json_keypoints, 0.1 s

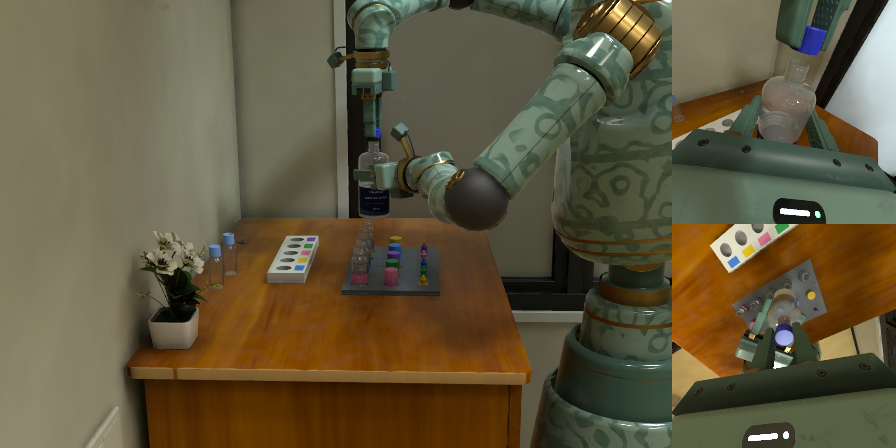R 502 -43 282, 0 -1 -100, -9 -100 1, 24. L 503 -45 195, 71 -70 -13, -70 -71 0, 59. Base. Camera 143 1578 520, 25 -93 -25, -97 -26 -2
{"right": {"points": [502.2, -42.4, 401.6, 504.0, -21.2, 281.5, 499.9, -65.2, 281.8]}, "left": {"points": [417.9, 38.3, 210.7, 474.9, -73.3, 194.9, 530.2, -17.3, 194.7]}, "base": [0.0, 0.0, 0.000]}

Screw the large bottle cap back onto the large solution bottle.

{"right": {"points": [503.0, -43.4, 395.1, 504.4, -27.0, 275.0, 501.2, -61.3, 275.2]}, "left": {"points": [417.9, 38.3, 210.9, 476.7, -71.4, 195.0, 528.3, -19.2, 194.9]}, "base": [0.2, 0.0, -0.001]}
